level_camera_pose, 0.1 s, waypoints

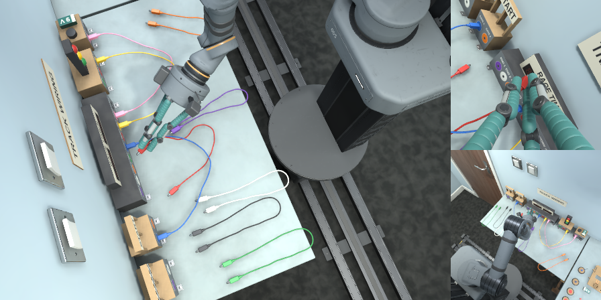R -191 919 268, -59 47 -65, -31 -88 -35, 14. Base. Camera 1078, 0 96 26, 100 0 0
R452730317441547435469412465014 B500500500

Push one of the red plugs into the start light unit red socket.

R445722340432547444464412469000 B500499500
